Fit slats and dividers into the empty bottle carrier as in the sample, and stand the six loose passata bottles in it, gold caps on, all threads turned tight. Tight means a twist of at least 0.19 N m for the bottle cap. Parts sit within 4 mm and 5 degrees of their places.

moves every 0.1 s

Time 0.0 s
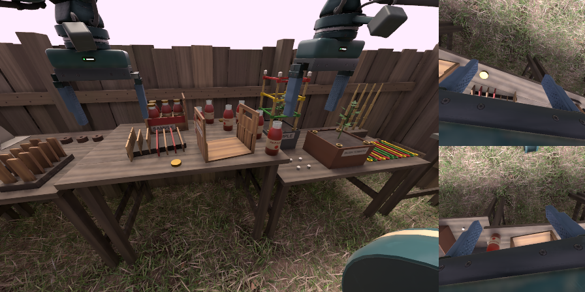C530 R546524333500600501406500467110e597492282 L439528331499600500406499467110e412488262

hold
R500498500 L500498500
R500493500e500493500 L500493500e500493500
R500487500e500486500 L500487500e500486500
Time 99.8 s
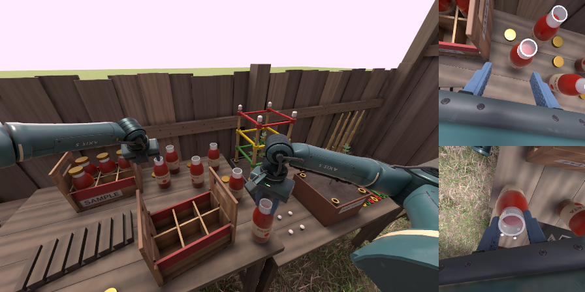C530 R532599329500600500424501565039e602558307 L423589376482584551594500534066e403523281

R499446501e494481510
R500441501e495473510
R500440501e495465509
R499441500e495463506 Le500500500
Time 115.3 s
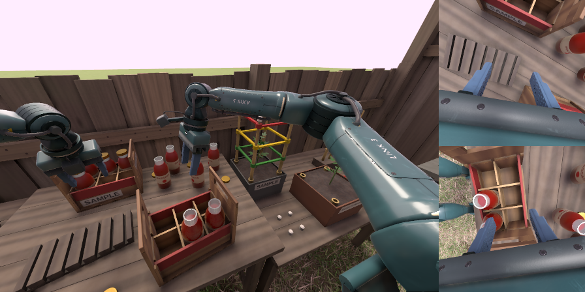C530 R471571346477596487452500588058e555526329 L395578336482595524580500560066e380513255

R494501555498525507504 L469494454492490494500
R494500556498525507500 L469494454492490494500
R494500556499525507500 L469494454492490494500
R495501556500525508500 L469494454492490493500
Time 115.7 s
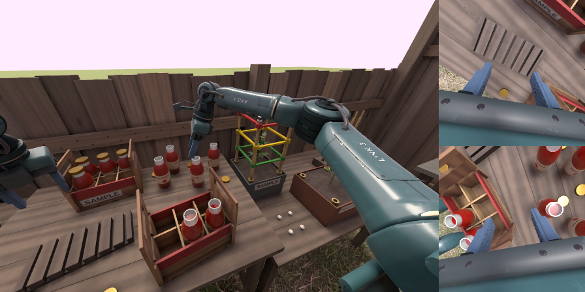C530 R469571370463593495488500599062e551529330 L382575316489599512570500571066e371515239

R495501556501526508503 L469494454493491493500
R495505555501526508500e482504501 L470494456494491494500e487518465
R494512550502527508500 L473494459494491494500e489520469
R496526535503527507500 L478496468495493495500e493515477
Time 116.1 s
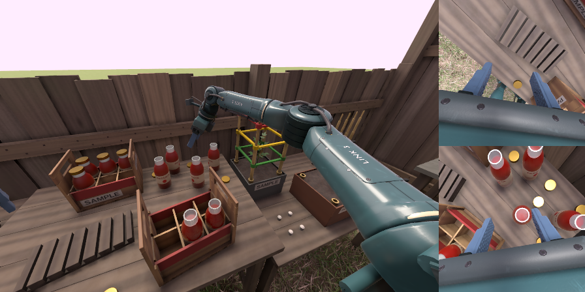C530 R467575392454588513527500596065e544532331 L370573298498600503561500580066e365523223

R498538518504525507500 L485497478497495496500e497508485
R500536507503519506500 L493498489
R500525502502512504500
R499513501501506502500 L499500500499500500500
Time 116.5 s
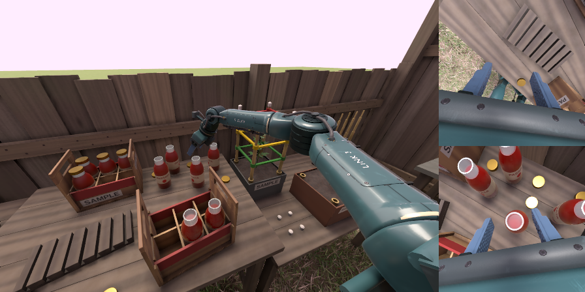C530 R467588395452584527550500587065e549537331 L367572294500600501558499581066e364525218

R499505500501502500500
hold
hold
R500510500500500500494
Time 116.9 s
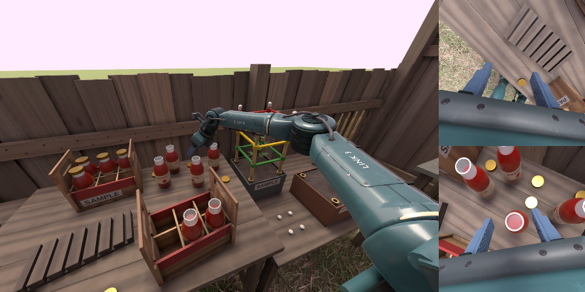C530 R467588395453583529551499586064e550537331 L367572294500600500558500581066e364524219

R500521500
R500525500
R500523500
R500521499
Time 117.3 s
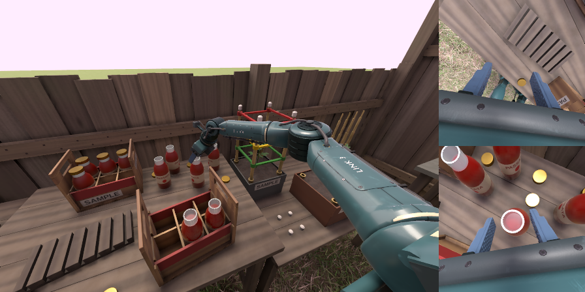C530 R467599395453583528551499586059e549542332 L367572294500600500558500581066e364524219

R500518500
R500511500
R500504500
hold
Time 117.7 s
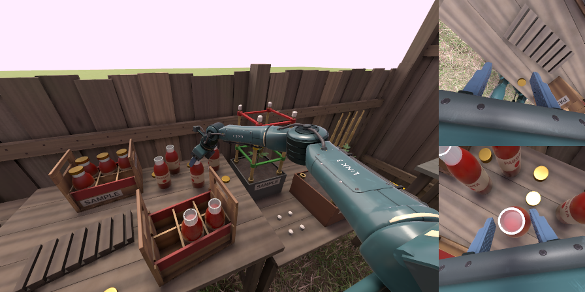C530 R467602395453583529551499586059e549544332 L367572294500600500558500581066e364524219

R501500500500500500460
R501500500500500500460
R500500500500500500460
R500500500500500500460
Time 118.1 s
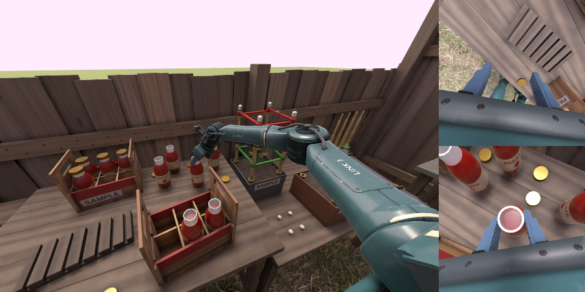C530 R467602395453583529551499586039e549544332 L367572294500600500558500581066e364524219

R500501500500500500490
R500501501500500500490
R500501500500500499490
hold
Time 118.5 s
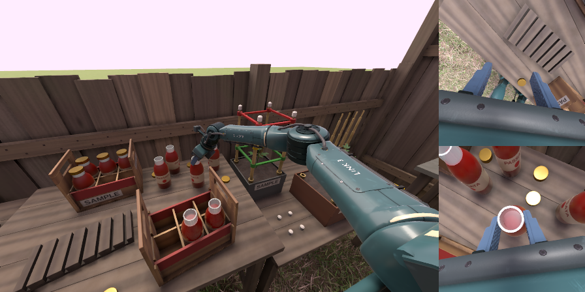C530 R467602395453583529551500586039e549544332 L367572294500600500558500581066e364524219

hold
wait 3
R500490501
R499477499
R496460491501498501500
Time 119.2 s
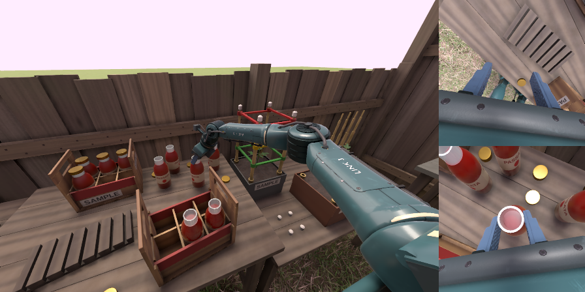C530 R467599395454584528551499586039e549542331 L367572294500600500558500581066e364524218

R496452478501495502500
R496457465500492501500 L501500499
R494465456500489501500
R493471451500488501500
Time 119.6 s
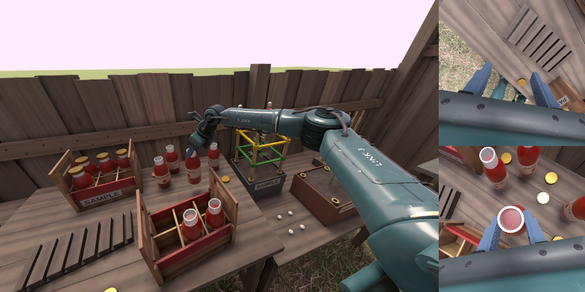C530 R465582381450584522541500591039e556533330 L367572294500600500558500581066e364524219

R493471450501488501500
R493470449501488501500
R493469449500488501500e510483495
R493470450500488501500e507483495
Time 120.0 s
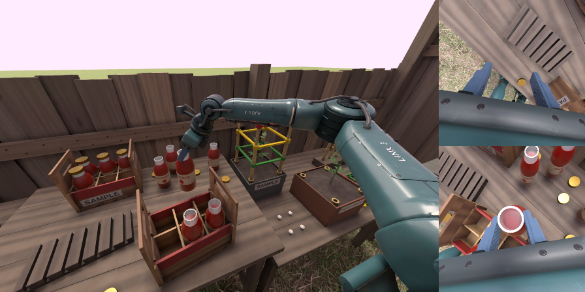C530 R462571360447584514524499597039e562527328 L367572294500600500558500581066e364524219

R493470449500488501500e505484495
R494471449500488501500e503486495
R493470450500488501500e501485495
R493470450500488501500
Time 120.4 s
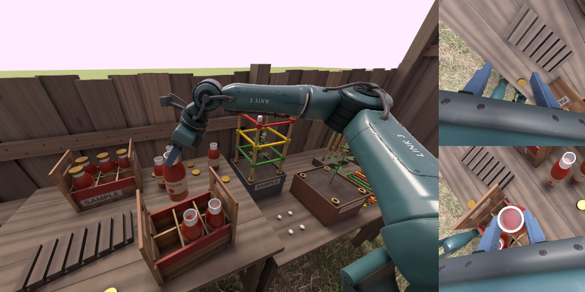C530 R460560338446584504507499600039e563520326 L367572294500600500558500581066e364524219

R493470449500488501500
R494472451500488501500
R495473455500489501500
R496479464500491500500
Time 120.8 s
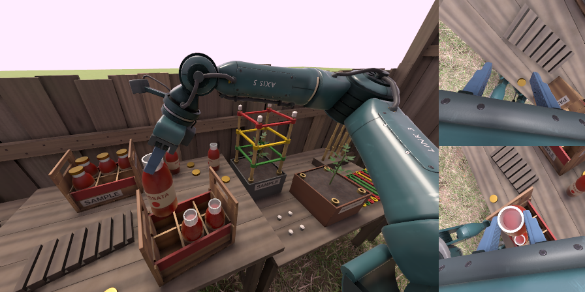C530 R457549317446584495489500599039e561515324 L367572294500600500558500581066e364524219

R497485476500494501500
R498492488500497501500
R500495497
hold
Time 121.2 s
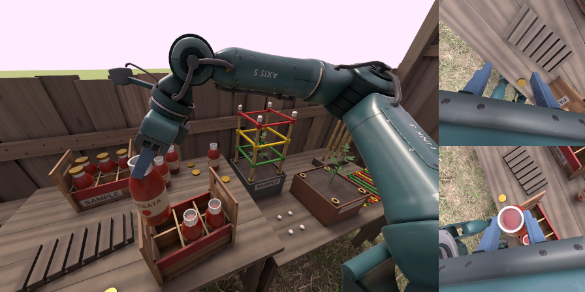C530 R456545311446584492484499599039e559513324 L367572294500600500558500581066e364524219

hold
R502509500
R503522499500500501500e506508502
R503538500e505513504
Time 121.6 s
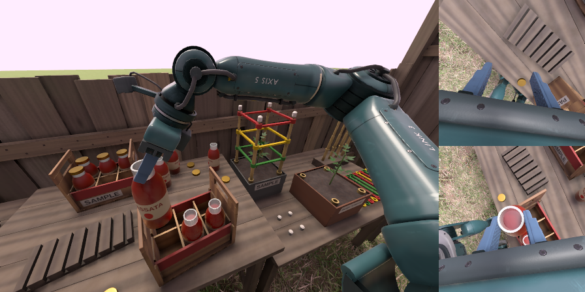C530 R457550311445583492484499599039e560514324 L367572294500600500558500581066e364524219

R501546500e502517506
R501549499e500519507
R501544499e499518506
R502533499e499513504
